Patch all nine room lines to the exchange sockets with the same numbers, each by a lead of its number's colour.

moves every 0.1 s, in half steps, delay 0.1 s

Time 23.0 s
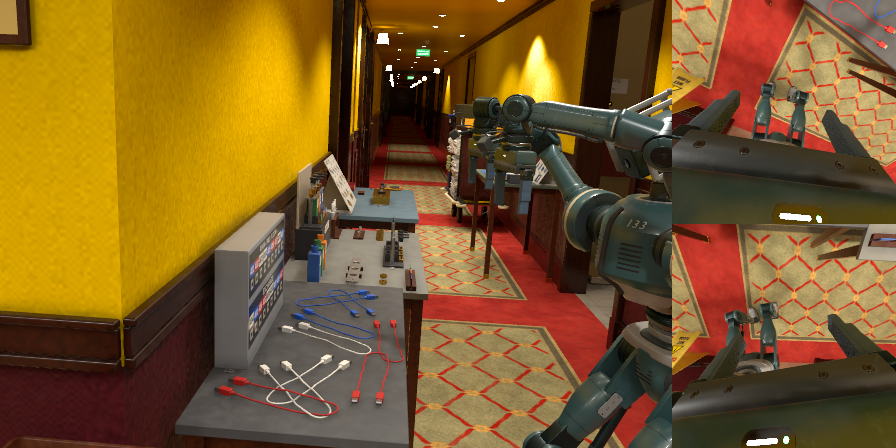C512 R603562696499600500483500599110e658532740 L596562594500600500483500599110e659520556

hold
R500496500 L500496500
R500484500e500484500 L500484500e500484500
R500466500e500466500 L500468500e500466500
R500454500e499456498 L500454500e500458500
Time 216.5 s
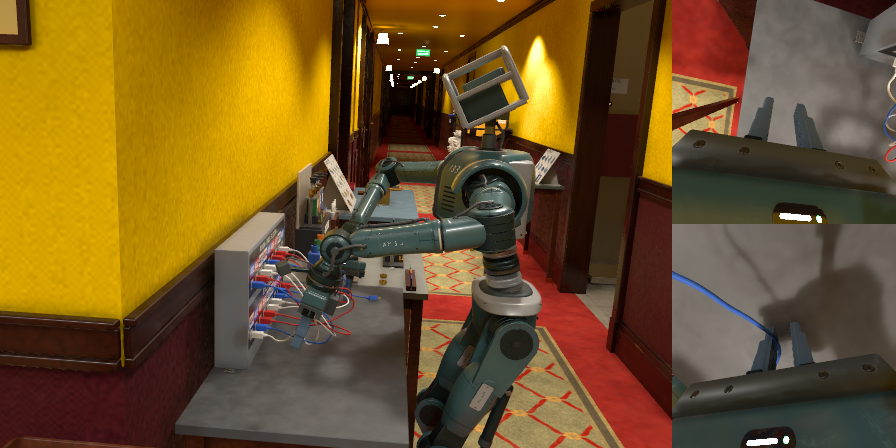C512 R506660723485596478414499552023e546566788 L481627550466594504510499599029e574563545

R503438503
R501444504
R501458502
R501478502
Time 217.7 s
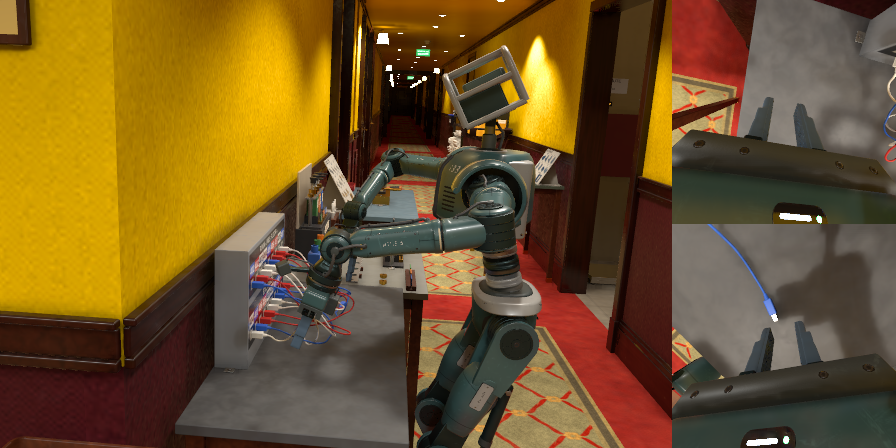C512 R506644724485596478415499553029e551558793 L481627551466594504511499599030e574563545

R489474549499546502500 L515492598500524506500
R489472557499552502500 L518490609502528506500
R487470560497554503500 L517490616501528504500
R487470560497556503500 L517490616501528504500
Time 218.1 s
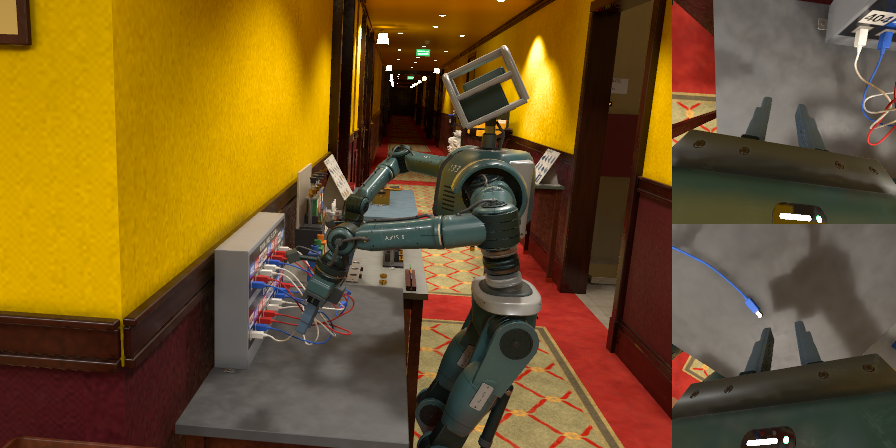C512 R504639734478596482435499576029e557556798 L484626570464593510527500596033e576562544

R487470560499556504500 L517492616504530505500
R487468560499556504500 L517492616504530505500
R489470559499554504500e528488513 L517490616503530503500
R489470559499554504500 L519490615503530503500
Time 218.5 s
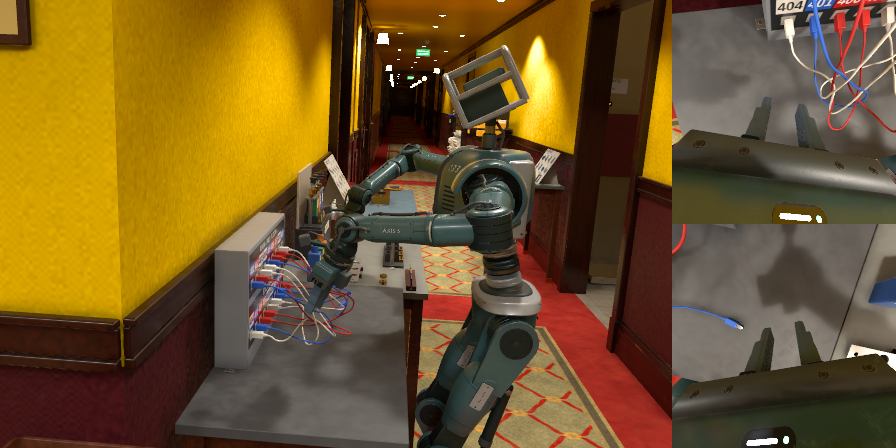C512 R502632747469595492473500596029e567555803 L488623596463591519548500588033e572564545

R492474552501546504500 L519490615505528505500
R494480539501534502500 L519490615505528505500e450516520
R495490520501518502500 L517490616503530503500e439520527
R498498507500506500500 L517490616503530503500e433522535
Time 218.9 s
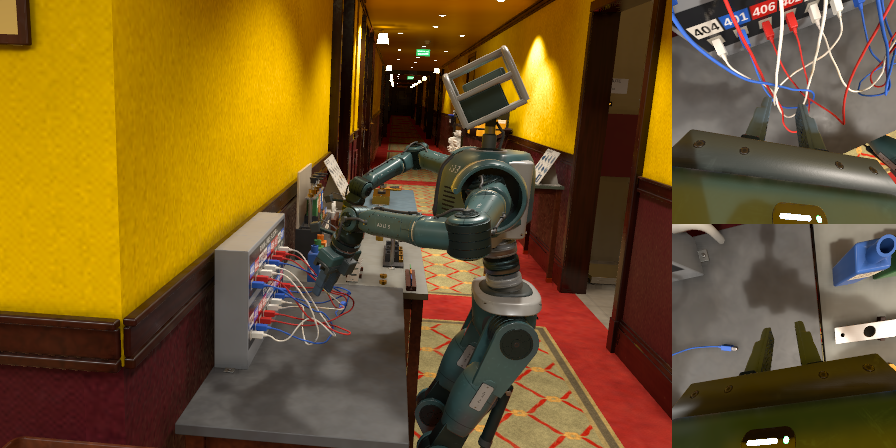C512 R500626758465594502507500600029e571553805 L493621621466589530566500575033e562568549

L519492615505528503500e434522539
R500500500500500500500 L521490614505528505500
L521490614505528503500
L519490615505530503500
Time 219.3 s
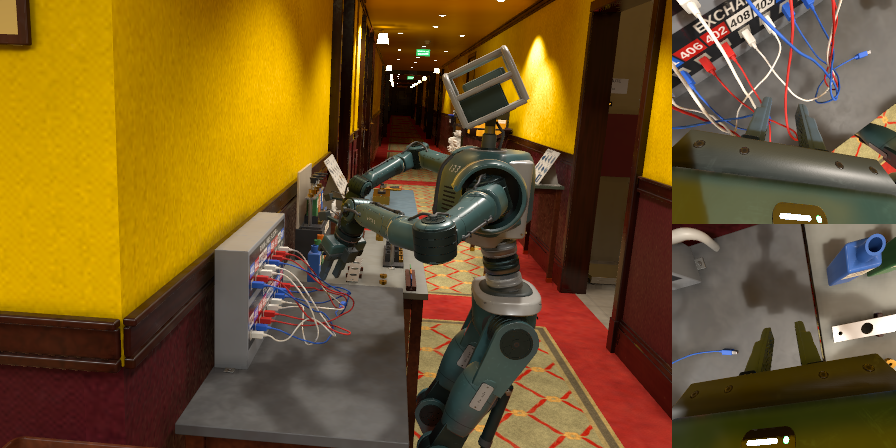C512 R500626759465594504511500599029e572553806 L498619650472587541583500556033e543575561

L519490615507530502500
L521490614507528502500e436514576
L521490614505528503500e437506582
L521492614505528503500
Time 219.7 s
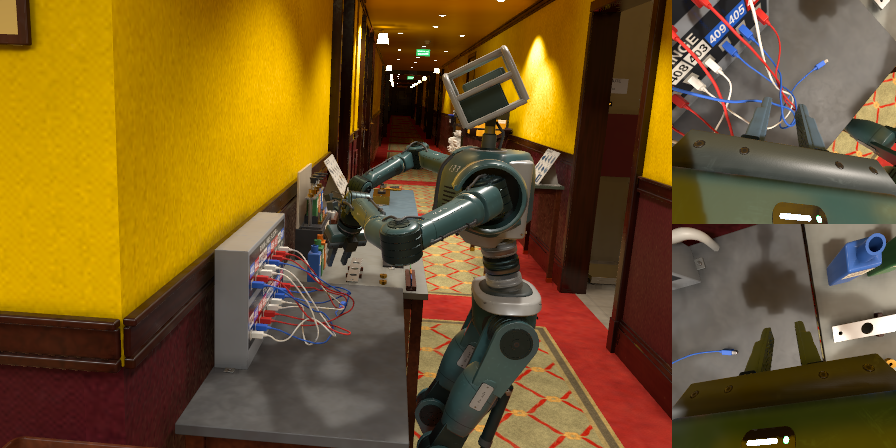C512 R500626759465594504510500599029e572553805 L502617673480585549592500539033e532578573

L523504612507528502500
L521522606506528500500
L516552589504524501500
L512580567504518501500
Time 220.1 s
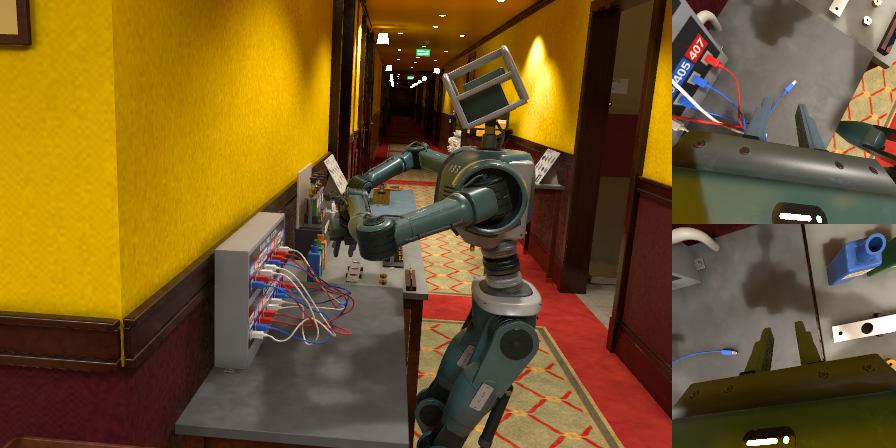C512 R500626759465594504510500599029e572553806 L507618697490583555598500518033e521581593

L508600537
L504608515502504499500
L501596504
L499574498e513528503
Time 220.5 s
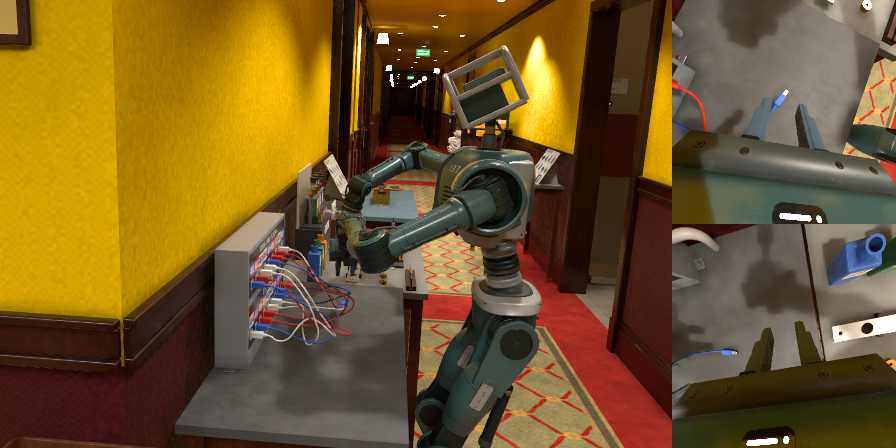C512 R500626759465594504510500599029e572553806 L509638708495582557600499509033e523592602

L499540496
L499512498
hold
hold
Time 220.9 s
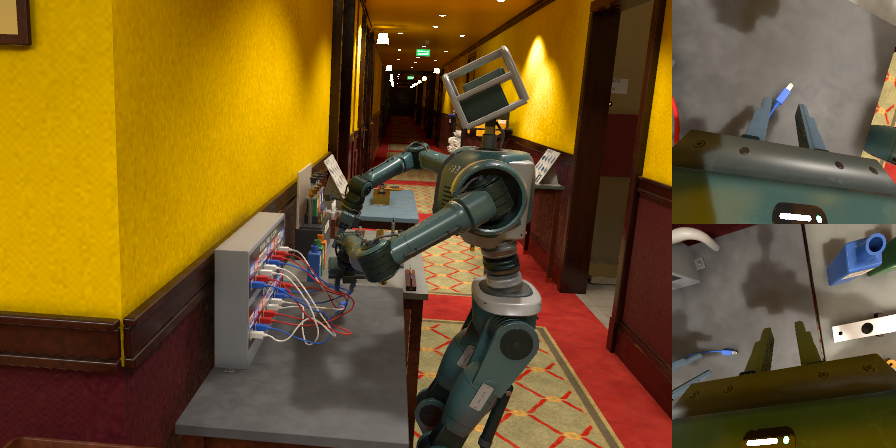C512 R500626759465594503510500599029e572553806 L509648708495582558600499509033e525596602

L499514502511498503500
L500530506522498504500
L501542512521498502500
L499544519517498502500
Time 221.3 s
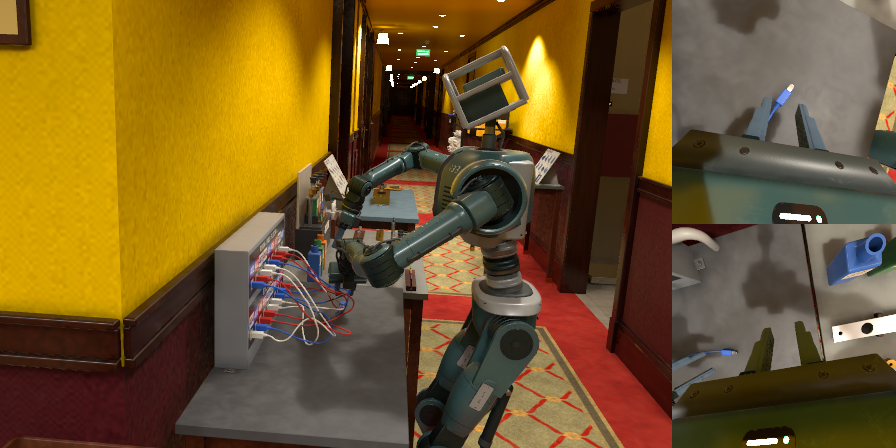C512 R500626759465594503510500599029e572553806 L509652708494577564600500510033e527600600

L497538519
L498532515504500501500
L499522511
L500514506500500500500
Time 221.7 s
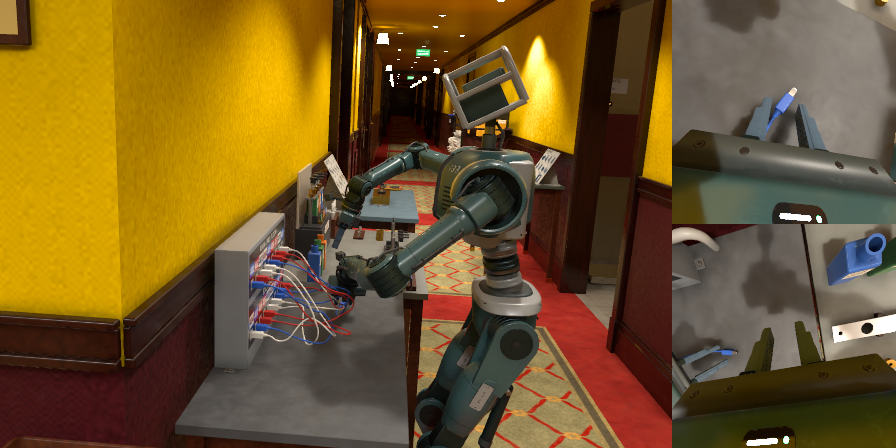C512 R500626759465594503510500599029e572553806 L509660712493571570599500511033e531606602

L499508504
hold
L500500500
L500500500500500500467
hold
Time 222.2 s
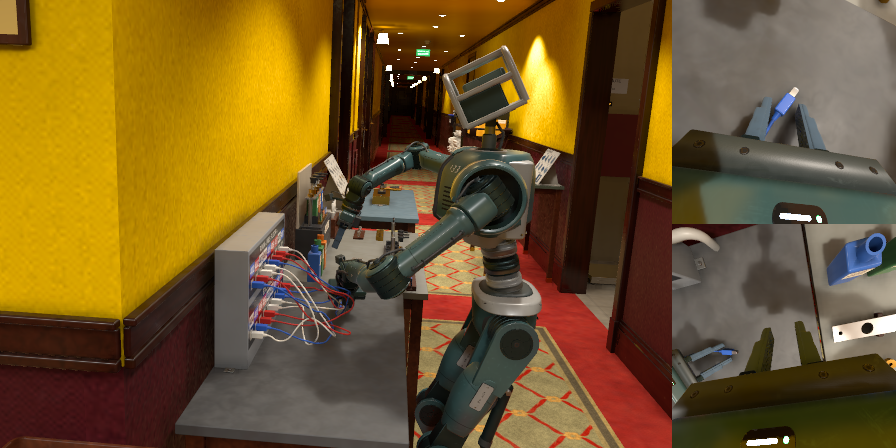C512 R500626759465594503510500599029e572553806 L509662713493571570599500510033e531606603

hold
hold
hold
hold
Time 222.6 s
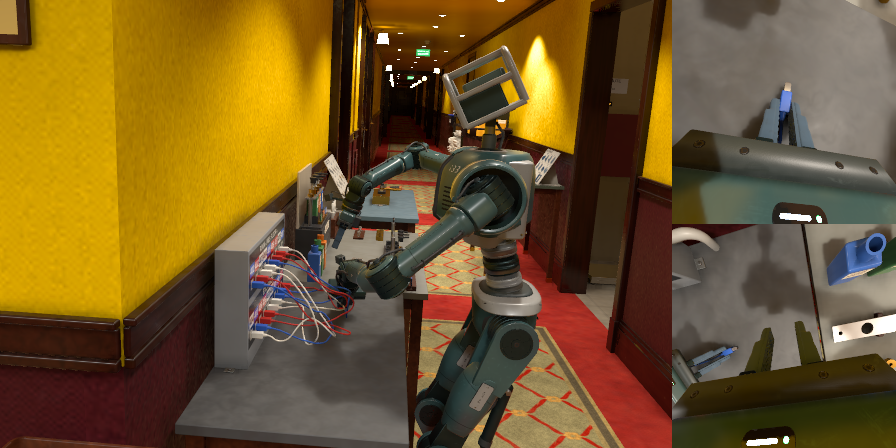C512 R500626759465594503510500599029e572553806 L509662713493571570599500510013e531606603

hold
hold
L500482494
L501462489499498498500
L503440487500492492500
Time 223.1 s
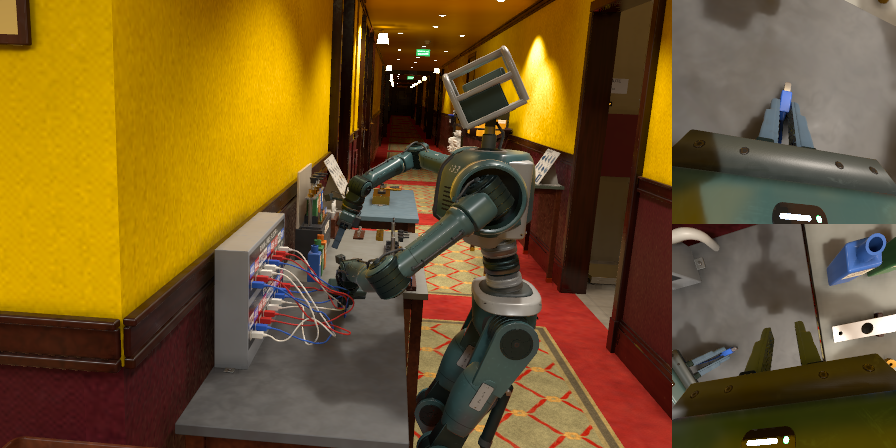C512 R500626759465594503510500599029e572553806 L509661713493571570599500511013e531606602

L505426486502486485500
L507414488506480476500e491474475
L508404490508472469500
L509394493513466463500
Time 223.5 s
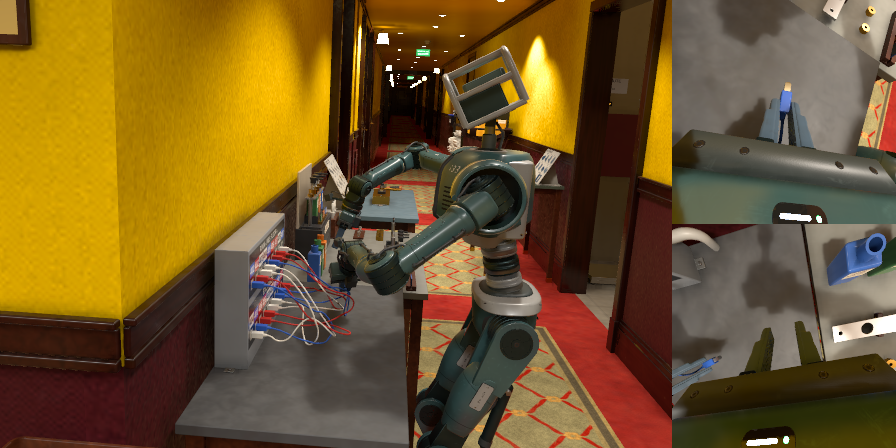C512 R500626759465594503510500599029e572553806 L510645710493570571597488521013e529601597

L509390493517462458500
L509386495521460457500
L509388495524460458500
L507388496527460461500e502492485
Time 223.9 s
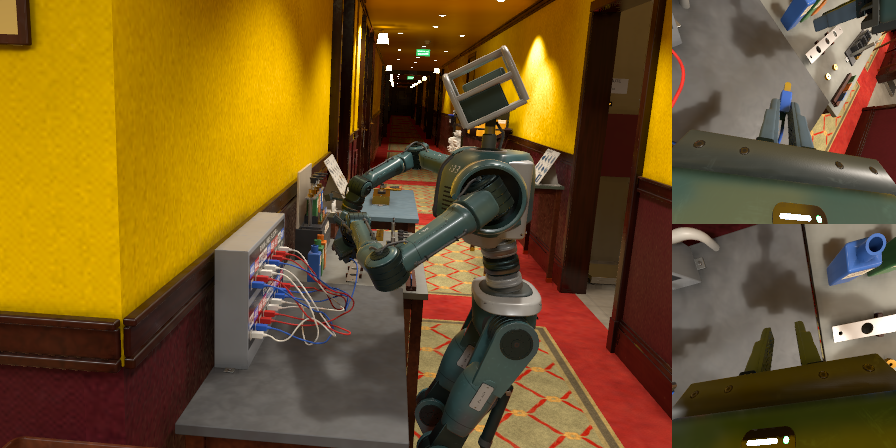C512 R500626759465594503510500599029e572553806 L512620708493563577579457543013e529598593

L505390496529458463500
L499402496534458466500
L493420496537460467500
L482446495540460470500
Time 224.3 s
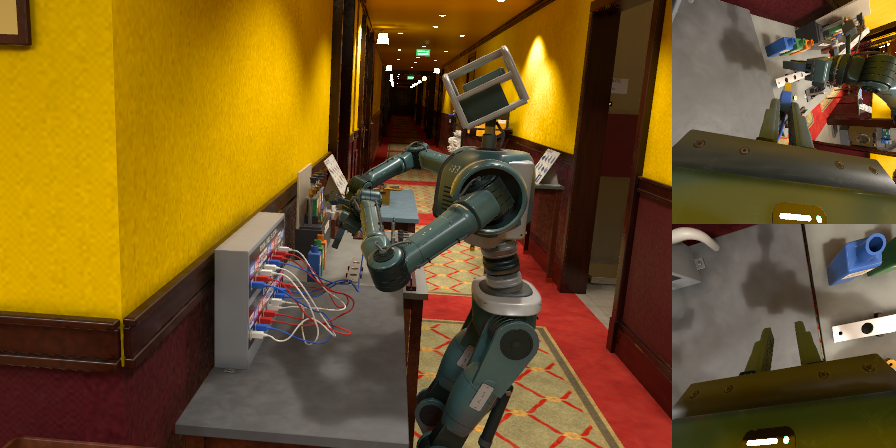C512 R500626759465594503510500599029e572553806 L512594706482546587543424549013e532600590

L473474493541458474500
L461508492544458478500
L448538492545458481500
L438560492542462486500
